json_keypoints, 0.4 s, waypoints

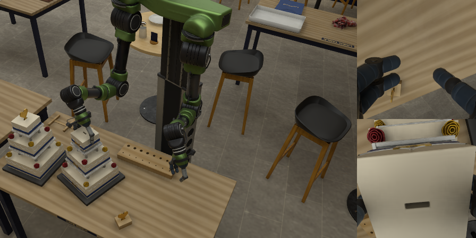R 495 -104 1057, 0 0 -100, -4 -100 0, 95, tips 0 -55 146, 12 56 147, -12 56 147. L 350 389 1032, 0 0 -100, 31 95 0, 38, tips 0 28 145, 12 -27 146, -12 -27 147. Base. Camera 1208 977 2293, -61 -44 -66, -64 77 7
{"right": {"points": [494.6, -104.7, 1177.0, 497.1, -47.0, 1057.2, 492.6, -161.6, 1056.8], "thumb": [0.0, -55.5, 145.5], "index": [11.5, 56.2, 146.8], "middle": [-11.5, 56.3, 146.7]}, "left": {"points": [350.0, 388.8, 1151.6, 359.1, 416.0, 1031.5, 341.1, 361.3, 1031.6], "thumb": [0.0, 28.1, 145.1], "index": [11.5, -26.7, 146.3], "middle": [-11.5, -26.6, 146.5]}, "base": [0.0, 0.0, 0.000]}

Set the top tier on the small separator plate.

{"right": {"points": [494.1, -104.2, 1173.6, 496.7, -54.2, 1053.6, 492.7, -154.2, 1053.6], "thumb": [0.0, -38.9, 146.5], "index": [11.5, 41.4, 147.8], "middle": [-11.5, 42.1, 147.6]}, "left": {"points": [350.3, 389.7, 1151.1, 359.6, 417.1, 1031.1, 341.2, 362.1, 1031.1], "thumb": [0.0, 28.6, 144.9], "index": [11.5, -26.9, 146.3], "middle": [-11.5, -26.7, 146.5]}, "base": [-0.5, 0.3, 0.000]}
